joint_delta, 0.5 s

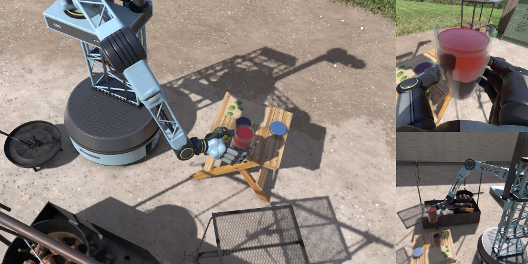R joints -52 77 17 84 92 53 -71, 192 824 695, -63 71 -31, 74 67 0, 85, tips 0 -56 176, 30 51 178, 0 53 178, -30 51 178. Torso joints 475. Camera 1015 889 1937, -53 -17 -83, -41 91 7

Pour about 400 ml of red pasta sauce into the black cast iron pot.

R601472497607614507387485t500530495i500482498m500481498r500482498
